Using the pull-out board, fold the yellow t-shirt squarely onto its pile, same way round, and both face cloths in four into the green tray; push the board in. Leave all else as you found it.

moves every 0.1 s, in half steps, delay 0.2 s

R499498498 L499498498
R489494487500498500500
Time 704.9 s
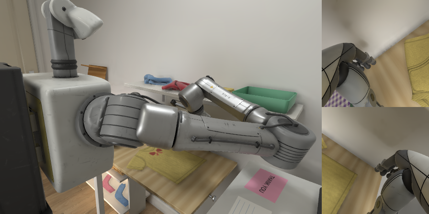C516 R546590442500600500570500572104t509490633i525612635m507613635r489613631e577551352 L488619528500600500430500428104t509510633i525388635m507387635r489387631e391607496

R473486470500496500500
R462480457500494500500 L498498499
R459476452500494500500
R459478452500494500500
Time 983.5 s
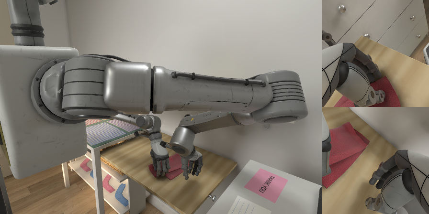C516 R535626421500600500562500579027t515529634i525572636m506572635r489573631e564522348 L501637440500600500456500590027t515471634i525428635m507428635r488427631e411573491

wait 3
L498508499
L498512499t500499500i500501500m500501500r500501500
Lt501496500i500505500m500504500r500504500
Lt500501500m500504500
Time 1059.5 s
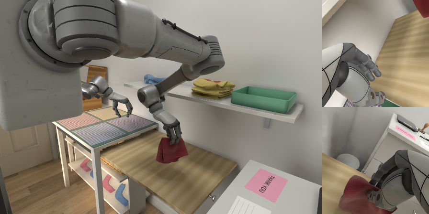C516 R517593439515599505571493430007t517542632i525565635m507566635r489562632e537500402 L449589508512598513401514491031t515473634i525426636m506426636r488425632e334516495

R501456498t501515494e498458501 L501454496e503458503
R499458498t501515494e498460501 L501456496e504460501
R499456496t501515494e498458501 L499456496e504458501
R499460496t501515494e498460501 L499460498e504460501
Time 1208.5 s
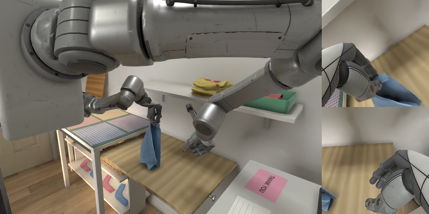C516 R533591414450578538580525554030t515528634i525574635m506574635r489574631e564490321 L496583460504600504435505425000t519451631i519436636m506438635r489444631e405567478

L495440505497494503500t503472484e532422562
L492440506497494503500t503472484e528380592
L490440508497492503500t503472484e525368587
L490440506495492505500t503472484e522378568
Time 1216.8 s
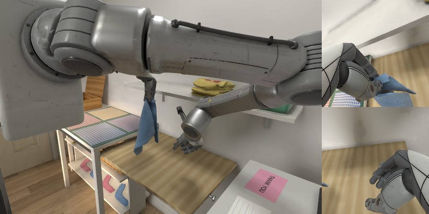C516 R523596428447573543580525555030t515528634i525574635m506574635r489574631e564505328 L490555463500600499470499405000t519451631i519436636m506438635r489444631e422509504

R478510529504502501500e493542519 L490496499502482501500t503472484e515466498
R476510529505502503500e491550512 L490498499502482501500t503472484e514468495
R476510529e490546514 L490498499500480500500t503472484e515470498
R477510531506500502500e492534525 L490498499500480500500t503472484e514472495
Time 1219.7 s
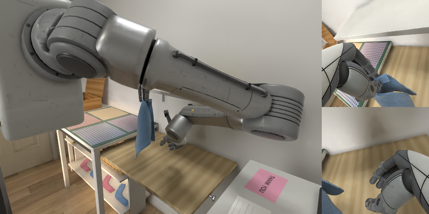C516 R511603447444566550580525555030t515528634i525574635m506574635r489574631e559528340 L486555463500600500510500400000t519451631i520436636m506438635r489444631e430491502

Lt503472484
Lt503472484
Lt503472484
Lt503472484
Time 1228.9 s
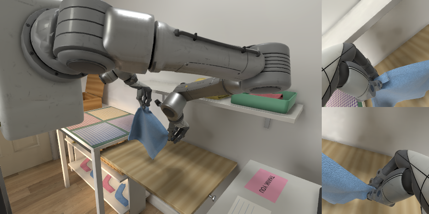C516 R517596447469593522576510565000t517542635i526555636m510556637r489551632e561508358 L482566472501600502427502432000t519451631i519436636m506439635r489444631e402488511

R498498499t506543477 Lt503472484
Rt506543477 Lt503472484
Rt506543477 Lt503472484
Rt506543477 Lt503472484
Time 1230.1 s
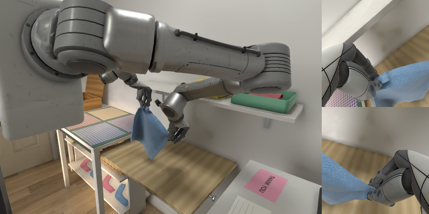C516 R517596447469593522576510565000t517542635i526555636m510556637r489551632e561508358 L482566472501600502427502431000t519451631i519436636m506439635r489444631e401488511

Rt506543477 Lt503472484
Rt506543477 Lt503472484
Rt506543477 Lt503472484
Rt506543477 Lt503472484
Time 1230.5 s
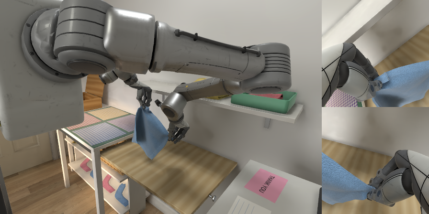C516 R517596447469593522576510565000t517542635i526555636m510556637r489551632e561508358 L482566472501600502427502431000t519451631i519436636m506439635r489444631e401488511

Rt506543477 Lt503472484
Rt506543477 Lt503472484
Rt506543477 Lt503472484
Rt506543477 Lt503472484
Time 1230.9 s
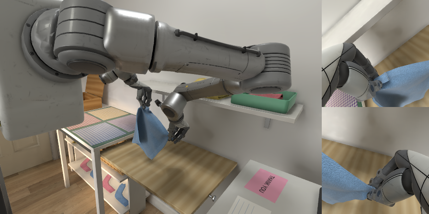C516 R517596447469593522576510565000t517542635i526555636m510556637r489551632e561508358 L482566472501600502427502431000t519451631i519436636m506439635r489444631e401488511

Rt506543477 Lt503472484
Rt506543477 Lt503472484
Rt506543477 Lt503472484
Rt506543477 Lt503472484
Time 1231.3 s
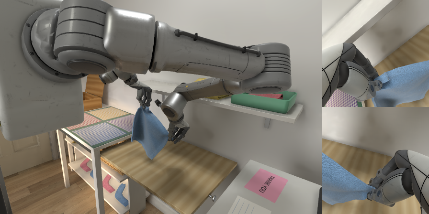C516 R517596447469593522576510565000t517542635i526555636m510556637r489551632e561508358 L482566472501600502427502431000t519451631i519436636m506439635r489444631e401488511

Rt506543477 Lt503472484
Rt506543477 Lt503472484
Rt506543477 Lt503472484
Rt506543477 Lt503472484
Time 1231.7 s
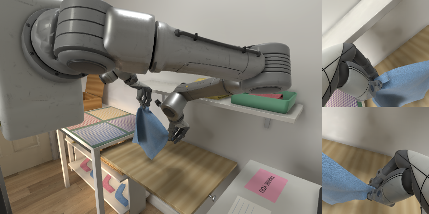C516 R517596447469593522576510565000t517542635i526555636m510556637r489551632e561508358 L482566472501600502427502431000t519451631i519436636m506439635r489444631e401488511

Rt506543477 Lt503472484
Rt506543477 Lt503472484
Rt506543477 Lt503472484
Rt506543477 Lt503472484
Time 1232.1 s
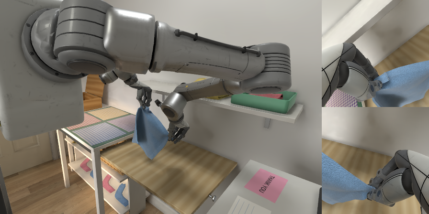C516 R517596447469593522576510565000t517542635i526555636m510556637r489551632e561508358 L482566472501600502427502431000t519451631i519436636m506439635r489444631e401488511

Rt506543477 Lt503472484
Rt506543477 Lt503472484
Rt506543477 Lt503472484
Rt506543477 Lt503472484
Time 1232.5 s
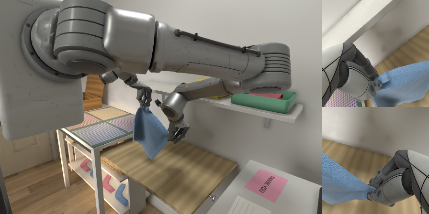C516 R517596447469593522576510565000t517542635i526555636m510556637r489551632e561508358 L482566472501600502427502431000t519451631i519436636m506439635r489444631e401488511

Rt506543477 Lt503472484
Rt506543477 Lt503472484
Rt506543477 Lt503472484
R499496498t506543477 L498500499500502500500t503472484
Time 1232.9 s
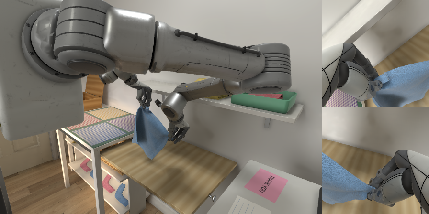C516 R517596447469593522576510565000t517542635i526555636m510556637r489551632e561508358 L482566472501600502427502431000t519451631i519436636m506439635r489444631e401488511

R505484489495498495500t506543477e503474505 L500508500500512500500t503472484
R511470480493494488500t506543477 L499518502500524500500t503472484
R514462477489492485500t506543477 L501522502500532500500t503472484
R510462478489494485500t506543477 L501522502501532498500t503472484
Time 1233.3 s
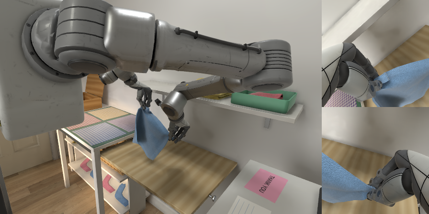C516 R518594446471594520575509565000t517542635i526555636m510556637r489551632e561506358 L483568472501600502424502435000t519451631i519436636m506439635r489444631e401488512

R507462481489494485500t506543477 L501520502501532498500t503472484
R505466483491494487500t506543477 L502522501500532500500t503472484
R504466486491494487500t506543477 L504520501502532501500t503472484
R501468488491494487500t506543477 L502518501502532499500t503472484e485498502
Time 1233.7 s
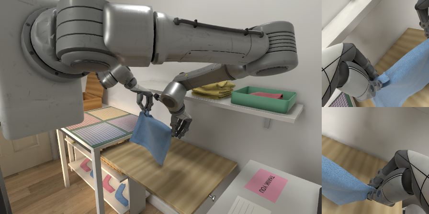C516 R520587441481597512573506568000t517542635i526555636m510556637r489551632e562497359 L483573473502600502411503455000t519451631i519436636m506439635r489444631e395490512

R495470488492494490500t506543477 L499516498501532498500t503472484
R490474489494496490500t506543477 L495512495500532500500t503472484
R487478486496496493500t506543477 L492508490500532500500t503473484
R486482484495498495500t506543477 L491504487500530500500t503473484
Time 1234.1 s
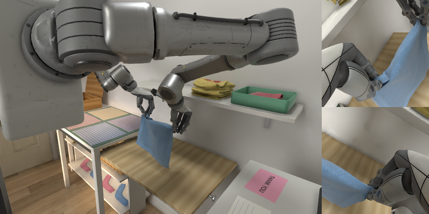C516 R521581439488599506571504571000t517542635i526555636m510556637r489551632e562490360 L484577473502600503403503476000t519451631i519436636m506439635r489444631e392490513

R486486482497498497500t506543477 L488500482502532501500t503473484
R486490482t506543477 L487496480502532501500t503473485
R484494481t506543477 L485494480500532500500t503473485
R484494481t506543477 L484494481500530500500t503473485
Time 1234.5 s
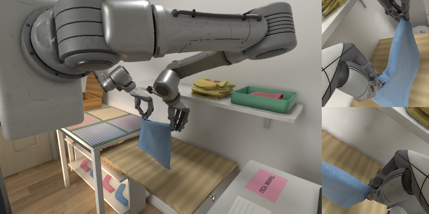C516 R518578436492600504570503572000t517542635i526555636m510556637r489551632e561487362 L482578471503600504400503499000t519451631i520436636m506439635r489444631e389489513

R484494481t506543477 L484496483502532501500t503473485i501526489
R484496483t506543477 L486496484501532502500t503473485
R486496484t506543477 L486496484501532502500t503472484m499512494e516460496
R486496484t506543477 L486494484500532500500t503472484m499513494r500501500
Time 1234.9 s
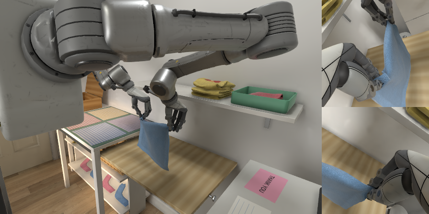C516 R515577432492600504570503572000t517542635i526555636m510556637r489551632e561487361 L479577467504600504402503522000t519450631i525437636m506438635r489444631e387485513

R486496484t506543477 L485494486500532500500t503472484
R483496485t506543477 L485496486501530502500t503472484m500513494
R483496485t506543477 L485496486501530502500t503472484
R483496485t506543477 L483496485501532502500t503472484
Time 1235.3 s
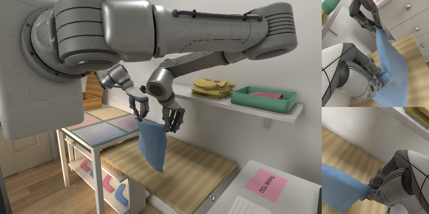C516 R512576429492600504570503572000t517542635i526555636m510556637r489551632e561488362 L476576465504600504410502543000t519450631i528438636m506439635r489445631e389478512

R486498484t506543477 L483496485502532501500t503472484r500501500
R485498486t506543477 L483498485502530501500t503472484
R488498489t506543477 L488498491501520502500t503472484
Rt506543477 Lt503472484
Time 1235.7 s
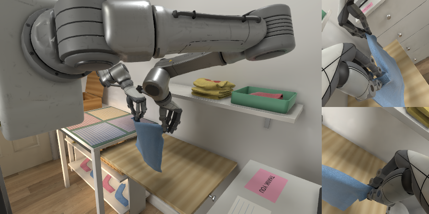C516 R509576427492600504570503572000t517542635i526555636m510556637r489551632e561488362 L473576462504600504422501562000t519450631i528438636m506440635r489446631e393471510

Rt506543477 Lt503472484
Rt506543477 Lt503472484
Rt506543477 Lt503472484
Rt506543477 Lt503472484
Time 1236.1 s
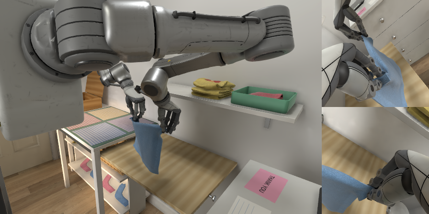C516 R508576426492600504570503572000t517542635i526555636m510556637r489551632e561489363 L472576461504600504426500567000t519450631i528438636m506440635r489446631e396467509

Rt506543477 Lt503472484
Rt506543477 Lt503472484
Rt506543477 Lt503472484
Rt506543477 Lt503472484
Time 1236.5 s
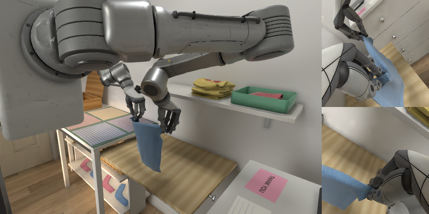C516 R508576426492600504570503572000t517542635i526555636m510556637r489551632e561489363 L472576461504600504426500567000t519450631i528438636m506440635r489446631e396467509

Rt506543477 Lt503472484
Rt506543477 Lt503472484
Rt506543477 Lt503472484
Rt506543477 Lt503472484
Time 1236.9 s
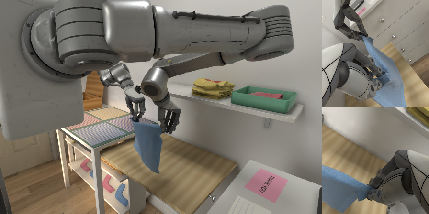C516 R508576426492600504570503572000t517542635i526555636m510556637r489551632e561488363 L472576461504600504426500567000t519450631i528438636m506440635r489446631e396467509

Rt506543477 Lt503472484
Rt506543477 Lt503472484
Rt506543477 Lt503472484
Rt506543477 Lt503472484
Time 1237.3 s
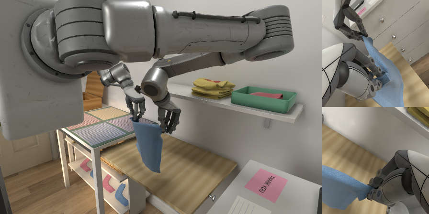C516 R508576426492600504570503572000t517542635i526555636m510556637r489551632e561488363 L472576461504600504426500567000t519450631i528438636m506440635r489446631e396467509

Rt506543477 Lt503472484
Rt506543477 Lt503472484
Rt506543477 Lt503472484
Rt506543477 Lt503472484
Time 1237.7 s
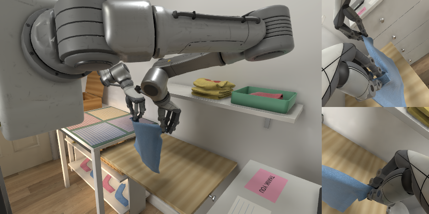C516 R508576426492600504570503572000t517542635i526555636m510556637r489551632e561488363 L472576461504600504426500567000t519450631i528438636m506440635r489446631e396467509

Rt506543477 Lt503472484
Rt506543477 Lt503472484
Rt506543477 Lt503472484
Rt506543477 Lt503472484
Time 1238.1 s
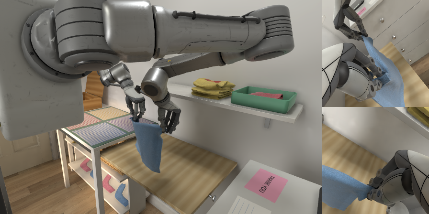C516 R508576426492600504570503572000t517542635i526555636m510556637r489551632e561488363 L472576461504600504425500567000t519450631i528438636m506440635r489446631e396467509

Rt506543477 Lt503472484
Rt506543477 Lt503472484
Rt506543477 Lt503472484
Rt506543477 Lt503472484
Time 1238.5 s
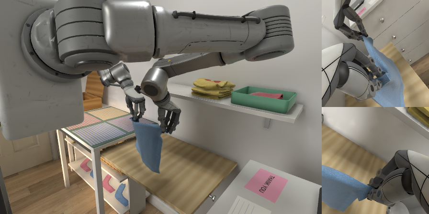C516 R508576426492600504570503572000t517542635i526555636m510556637r489551632e561488363 L472576461504600504425500567000t519450631i528438636m506440635r489446631e396467509

Rt506543477 Lt503472484
R497500495t506543477 L495506495t503472484
R492506492499500498500t506543477 L487526486t503472484
R487514488497500497500t506543477e495508517 L482542483t503472484
R486518490497500495500t506543477e492514525 L481548485t503472484
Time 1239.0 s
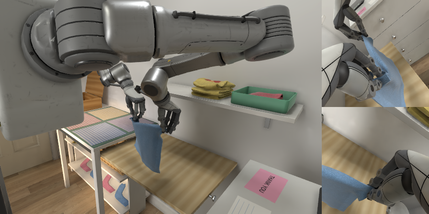C516 R508576426492600504570503572000t517542635i526555636m510556637r489551632e561489363 L472576461504600504425500567000t519450631i528438636m506440635r489446631e396468509

R493518494497500495500t506543477e495516519 L486546490501500498500t503472484
R498522499498498493500t506543477 L493542496501498496500t503472484
R507524504498498493500t506543477 L503536505503496497500t503472484
R512530509498498493500t506543477 L510536511505496497500t503472484
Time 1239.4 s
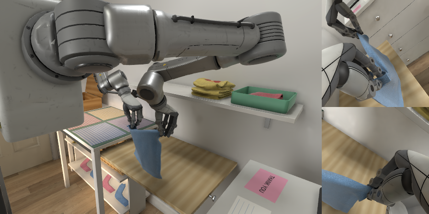C516 R506580425494600502570503572000t517542635i526555636m510556637r489551632e560491367 L469585458504600504425500567000t519450631i528438636m506440635r489446631e394479511

R517528515500498492500t506543477 L516532517505494495500t503472484
R520530518t506543477 L518532519506490493500t503472484
R522530520503500495500t506543477 L519532522506488493500t503472484
R525530523t506543477 L523530524506488491500t503472484
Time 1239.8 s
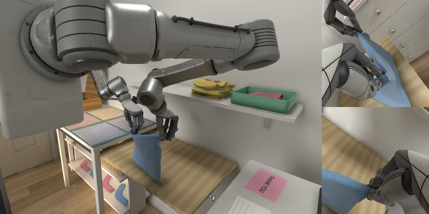C516 R508585427499600500569500573000t517542635i526555636m510556637r489551632e558495370 L471592461506600507423500564000t519450631i528438636m506440636r489446631e392489513

R527532524503500497500t506543477 L525528525506488491500t503472484
R529532524503498497500t506543477 L526528527506488491500t503472484
R530532526t506543477 L527530530506488493500t503472484
R530532528502498499500t506543477 L527530530504488493500t503472484
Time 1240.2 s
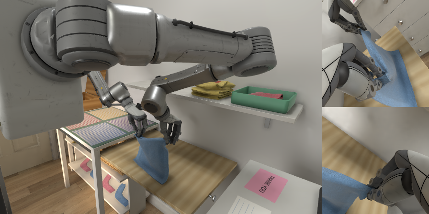C516 R513592432502600502569497573000t517542635i526555636m510556637r489551632e558499371 L476599466510599511418502557000t519450631i529438636m506439636r489446631e390500513

R525526525504498499500t506543477 L525524525504488493500t503472484
R513514512t506543477 L513512514t503472484
Rt506543477 Lt503472484
Rt506543477 Lt503472484
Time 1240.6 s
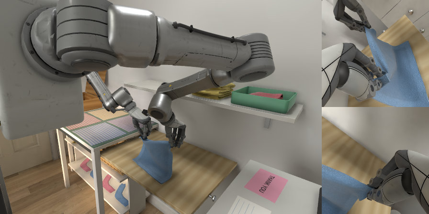C516 R519599438503600503568495574000t517542635i526555636m510555637r489551632e558503371 L482605472514598514413505550000t519450631i529438636m506439636r489446631e388509512

R501498498t506543477 Lt503472484
Rt506543477 Lt503472484
Rt506543477 L500500500t503472484
Rt506543477 Lt503472484
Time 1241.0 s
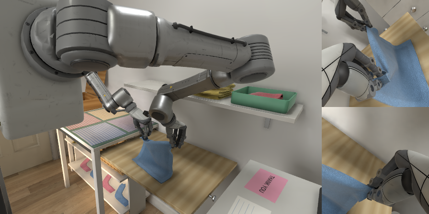C516 R519599438504600504567495574000t517542635i526555636m510555637r489551632e558503371 L482605472514598515413505549000t519450631i529438636m506439636r489446631e388511512

Rt506543477 Lt503472484
Rt506543477 Lt503472484
Rt506543477 Lt503472484
Rt506543477 Lt503472484
Rt506543477 Lt503472484
R506504502501500498500t506543477 L505504503501498498500t503472484
R517520513501502496500t506543477 L519516515504492493500t503472484
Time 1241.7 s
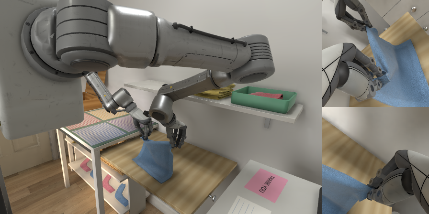C516 R520600438503600504567495574000t517542635i526555636m510555637r489551632e558503371 L482605473515598515413505549000t519450631i529438636m506439636r489446631e388511511

R527534524503504497500t506543477 L530526526507486489500t503472484
R532536527505504497500t506543477 L535530532507484489500t503472484
R533534525505504497500t506543477 L536528530505484487500t503472484
R531534523505502495500t506543477 L532524529505484487500t503472484e495566480
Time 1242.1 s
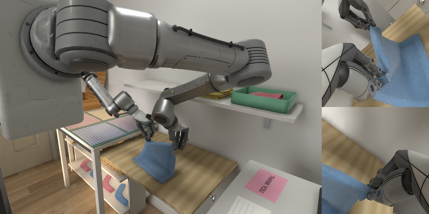C516 R524604442505600505569493572000t517542635i526555636m510555637r489551632e557506372 L487609477518597519410508543000t519450631i529438636m506439636r489446631e387517510

R527530522505502495500t506543477 L528522526505486487500t503472484e496554483
R522528518505500495500t506543477 L525520525505488489500t503472484e501548482
R515526512505502497500t506543477 L518520519t503472484e502538484
R505524503t506543477 L509518513502500499500t503472484
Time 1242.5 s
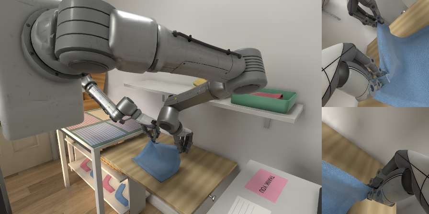C516 R530611447508599508570489571000t517542635i526555636m509555637r489551632e556511373 L494614483524594524407515534000t519450631i529439636m506439636r489446631e386529507

R495520495499504502500t506543477 L501514504501506504500t503472484
R485518488497504503500t506543477 L491514496498512508500t503472484
R479516484497504503500t506543477 L484514490497516510500t503472484
R476516481497504503500t506543477 L481514487497518512500t503472484
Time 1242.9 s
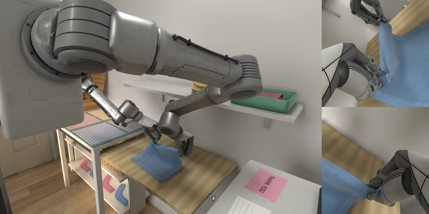C516 R531617448508599508571488569000t517542635i526555636m509555637r489551632e554515374 L496618486523594524407514535000t519450631i529439636m506439636r489446631e387533505

R476516479497504503500t506543477 L481514487495520513500t503472484
R476518479495504505500t506543477 L481514487495520513500t503472484
R478518482t506543477 L481514485495520513500t503472484
R478516482497502503500t506543477 L479514484495520513500t503472484
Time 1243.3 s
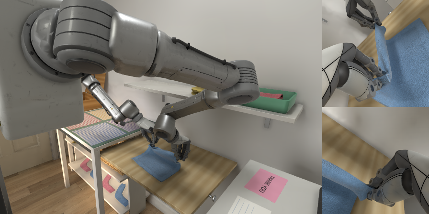C516 R526620444506600506573492568000t517542635i526555636m509555637r489551632e553519374 L492622483519596519412508547000t519450631i529438636m506440636r489446631e391527507

R476516479497502503500t506543477 L481514487495518513500t503472484
R476518479497504503500t506543477 L481514487495518511500t503472484
R478518482497504503500t506543477 L479516484494518509500t503472484
R480518482t506543477 L480518482494516509500t503472484
